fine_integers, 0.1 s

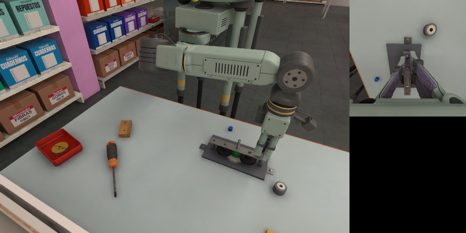R 532 421 76, 0 0 -100, 99 14 0, 7. Base. Camera 1002 440 520, -64 -45 -63, -57 82 0
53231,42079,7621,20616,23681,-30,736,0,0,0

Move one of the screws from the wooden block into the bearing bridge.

53176,42088,7293,20606,23681,-6,0,-5,0,0
